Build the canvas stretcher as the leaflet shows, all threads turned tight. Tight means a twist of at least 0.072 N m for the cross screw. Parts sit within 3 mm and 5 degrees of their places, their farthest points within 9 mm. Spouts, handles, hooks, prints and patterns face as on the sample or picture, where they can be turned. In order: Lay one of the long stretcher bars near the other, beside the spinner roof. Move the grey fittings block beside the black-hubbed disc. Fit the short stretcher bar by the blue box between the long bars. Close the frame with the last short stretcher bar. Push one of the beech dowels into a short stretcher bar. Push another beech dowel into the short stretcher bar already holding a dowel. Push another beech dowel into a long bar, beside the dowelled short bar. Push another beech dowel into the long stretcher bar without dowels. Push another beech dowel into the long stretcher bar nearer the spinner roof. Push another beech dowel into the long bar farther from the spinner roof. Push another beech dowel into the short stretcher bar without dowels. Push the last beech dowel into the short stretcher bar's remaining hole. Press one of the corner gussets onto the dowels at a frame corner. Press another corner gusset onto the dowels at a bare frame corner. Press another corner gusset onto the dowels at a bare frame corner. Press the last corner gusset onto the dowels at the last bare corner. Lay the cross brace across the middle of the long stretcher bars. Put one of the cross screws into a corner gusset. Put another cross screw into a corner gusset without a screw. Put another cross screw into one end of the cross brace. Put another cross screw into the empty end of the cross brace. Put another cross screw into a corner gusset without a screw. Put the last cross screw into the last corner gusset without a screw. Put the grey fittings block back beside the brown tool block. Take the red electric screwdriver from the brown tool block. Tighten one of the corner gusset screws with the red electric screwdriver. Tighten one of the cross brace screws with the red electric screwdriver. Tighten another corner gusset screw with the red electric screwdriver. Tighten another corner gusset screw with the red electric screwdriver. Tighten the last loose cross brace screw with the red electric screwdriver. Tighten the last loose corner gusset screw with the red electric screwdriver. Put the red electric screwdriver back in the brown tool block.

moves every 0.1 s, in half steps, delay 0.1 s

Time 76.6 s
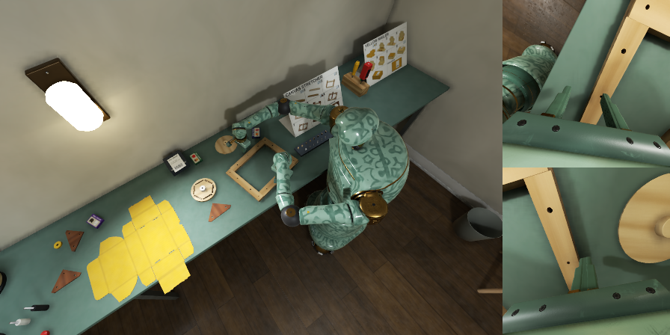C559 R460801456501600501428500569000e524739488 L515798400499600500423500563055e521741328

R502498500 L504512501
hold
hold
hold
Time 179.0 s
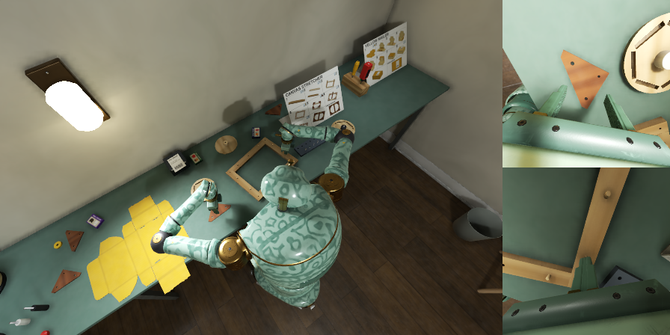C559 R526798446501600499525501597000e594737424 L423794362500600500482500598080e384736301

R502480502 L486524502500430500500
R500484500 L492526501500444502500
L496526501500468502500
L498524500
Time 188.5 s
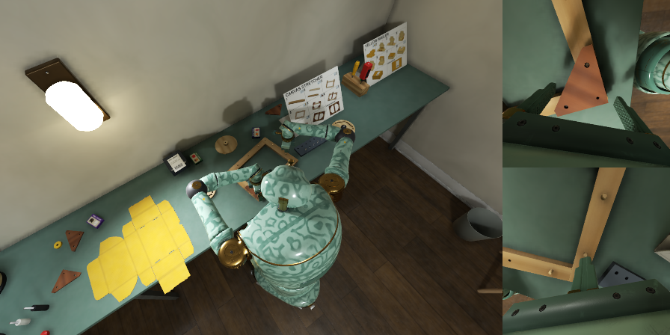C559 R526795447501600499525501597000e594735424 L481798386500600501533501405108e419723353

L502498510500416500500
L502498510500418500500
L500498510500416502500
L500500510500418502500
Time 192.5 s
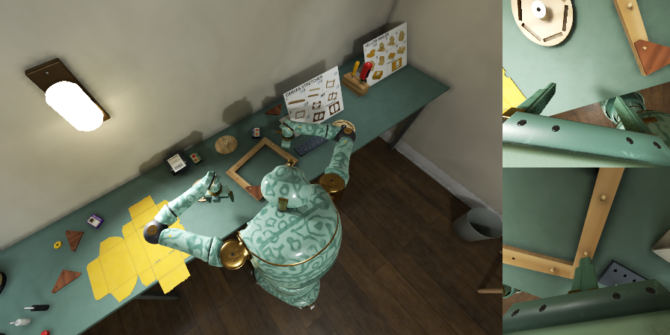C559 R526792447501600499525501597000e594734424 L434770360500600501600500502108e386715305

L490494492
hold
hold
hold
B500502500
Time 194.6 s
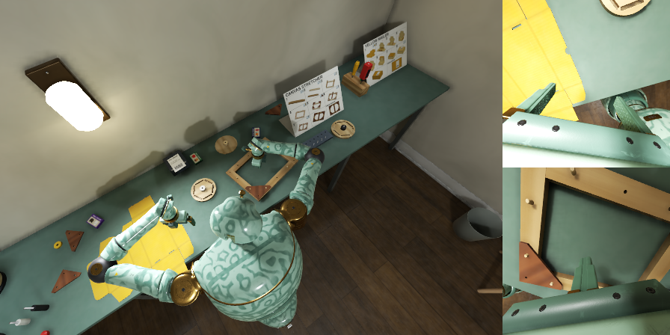C559 R482792417501600499525501597000e550734395 L386769329500600501600500503108e341714271

B498566500
B498568500
B499570500
B499570501
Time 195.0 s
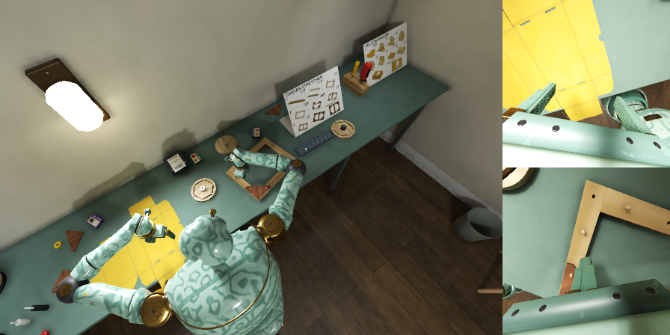C559 R459792401501600499524501597000e527734379 L363769313500600501600500503108e318714256

B498571501
B498572501
B498573500
B499572500
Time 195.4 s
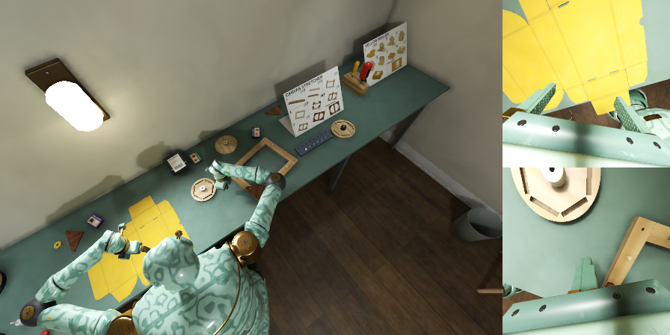C559 R434792385501600499524501597000e502734363 L339769296499600501600500503108e294714239

B499572500
B498570501
B498569501
B498569500
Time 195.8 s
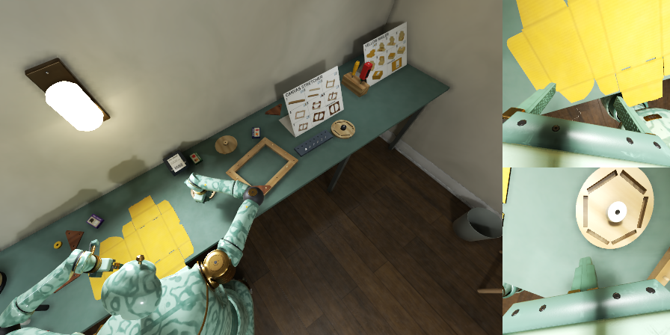C559 R409792368501600499524501597000e477734346 L313769279500600501600500503108e269714222

B499567500
B499564501
B499561501
B498559500
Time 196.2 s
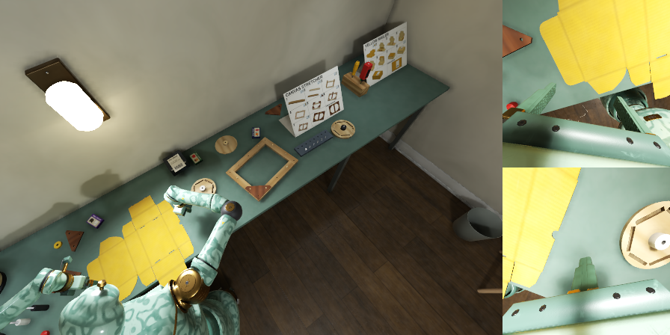C559 R385792352501600499524501597000e454734330 L290769263500600501600500503108e246714206

B498557500
B499553500
B499550501
B499546501
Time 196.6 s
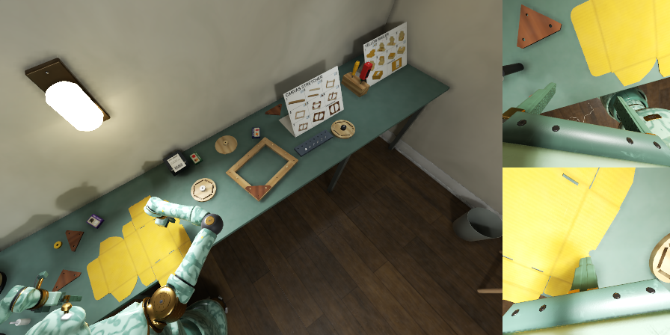C559 R366792338501600499524500597000e434734317 L271769249500600501600500503108e226714192

B499542500
B499539500
B499535500
B499530500
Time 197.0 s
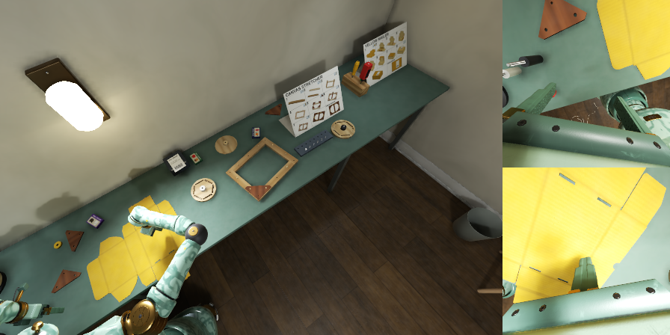C559 R351792328501600499524501597000e419734307 L256769239500600501600500503108e211714182

B500525500
B500521500
B500516500
B499512500
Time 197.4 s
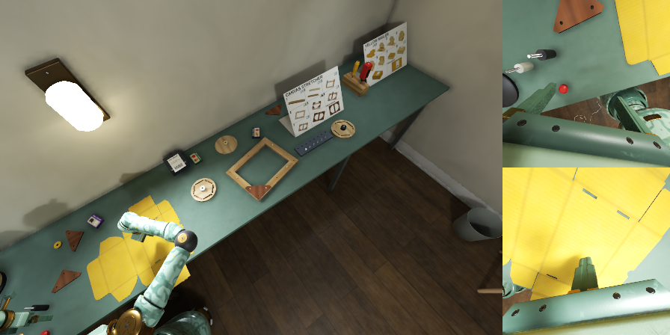C559 R341792322501600499524501597000e410734300 L247769233500600501600500503108e202714175

B499507501
B500503500
B503505500
B507512500
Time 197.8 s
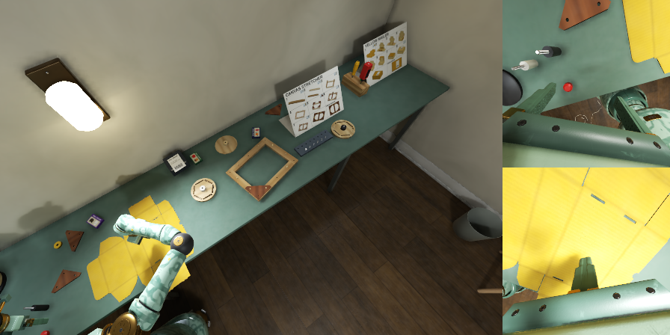C559 R338792320501600499524500597000e407734298 L244769230500600501600500504108e199714173

B511520500
B514526500
B517532500
B519537500
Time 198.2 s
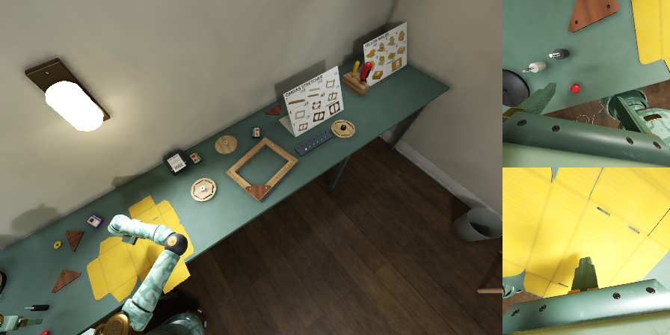C559 R330792319501600499524501597000e399734298 L236769230500600501600500504108e191714173

B522541500
B523544500
B524546500
B524546500
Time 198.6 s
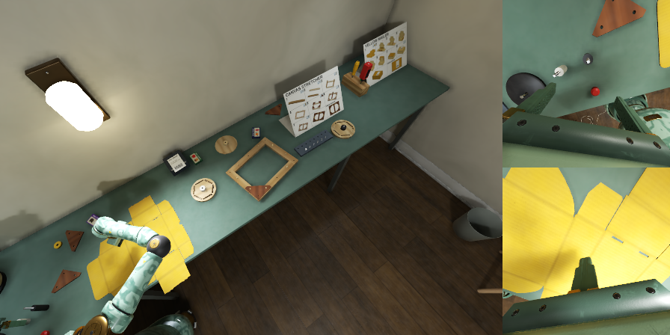C559 R311792318501600499524501597000e380734296 L217769228500600501600500504108e172714171

B524545500
B522542500
B520539500
B518534500
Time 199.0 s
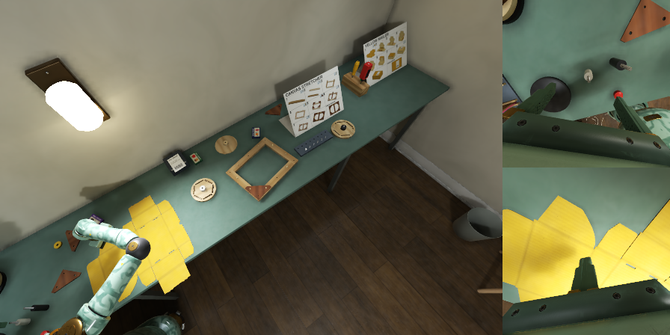C559 R290792316501600499524501597000e359734294 L196769226500600501600500504108e151714169

B515528500
B512522500
B508515500
hold
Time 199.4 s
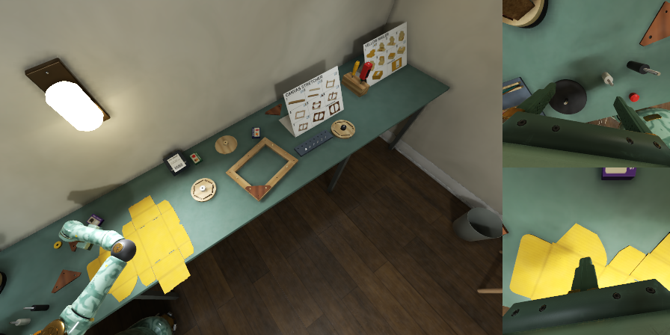C559 R276792314501600499524501597000e345734293 L182769225500600501600500504108e137714167

hold
hold
hold
hold
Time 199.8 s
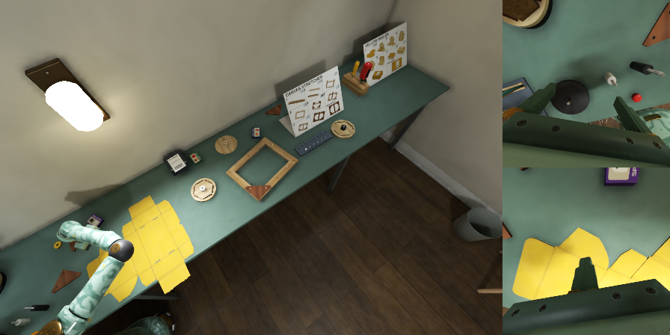C559 R275792314501600499524501597000e343734292 L180769225500600501600500504108e136714167

hold
hold
hold
hold
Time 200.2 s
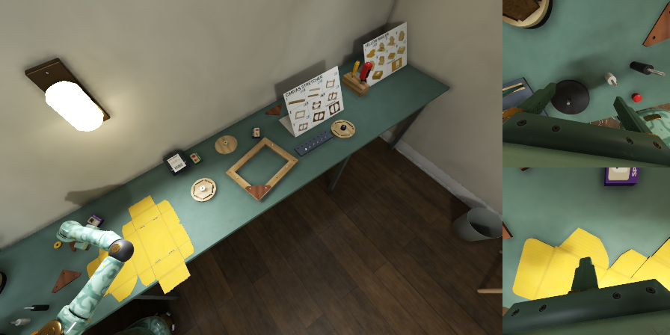C559 R275792314501600499524501597000e343734292 L180769225500600501600500504108e136714167

R480500504500506500540 L512496510500512500500
R455502508500514500540 L525492526500522500500
R428504515500524500540 L543492549500526500500
R410504518500530500540 L556496565500526500500
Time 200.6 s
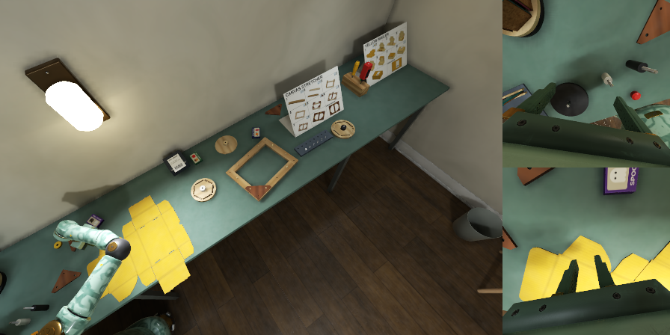C559 R269793315501600499530501595040e339735294 L183768228500600501600501494108e137713171

R398504521502532500540 L567498575500524500500
R394504521502532500537 L571498579502522500500
R394504521502530502500 L573498578502526500500
R394504521500528502500 L571500579502530500500
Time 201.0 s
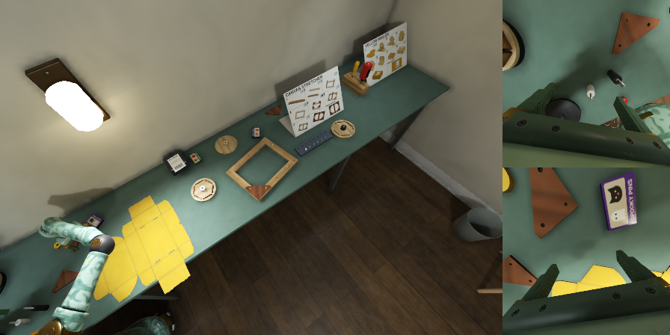C559 R248794320502600499551500586106e318737298 L198767244499600501597501476108e144711191

R394508521500528502500 L571504579502530500500
R396512521502532500500 L571510579502530498500
R422524516502534500500 L568524573502532498500
R449536509502532502500 L563540570502536500500
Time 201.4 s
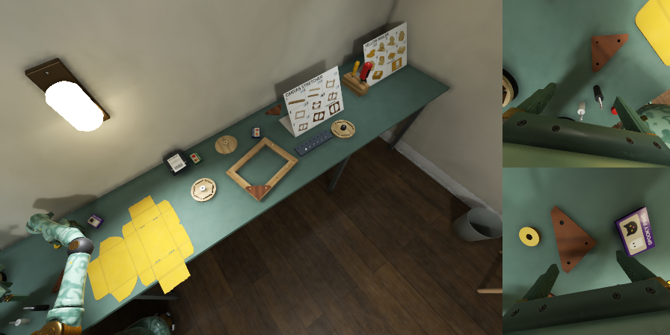C559 R226796325502600499569499573106e294738296 L213769260500600501589500455108e158711209

R477536506502520502500 L556560561502538500500
R492526503 L546578551502540500500
R498512500 L533590537502536500500
L523594526502532500500
